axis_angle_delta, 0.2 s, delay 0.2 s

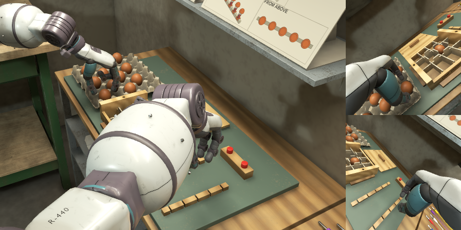R 718 -383 174, 0 0 -100, 96 29 0, 19, tips 21 38 153, 30 78 155, 6 77 155. L 715 145 96, 0 0 -100, -97 24 0, 28, tips 21 -25 153, 22 -92 155, 9 -55 93. Base. Camera 258 -919 801, 47 66 -58, 83 -56 2

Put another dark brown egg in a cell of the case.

right position: 0.0 0.0 0.0; gripper: 1.9; index: 0.0 0.0 0.0
left position: 0.0 0.0 -1.4; rotation: -0.06 -1.00 -0.01 0.1; gripper: 2.9; thumb: 0.0 0.1 0.0; index: 0.0 0.0 0.0; middle: 0.0 0.0 0.0
base: 0.0 0.0 0.0
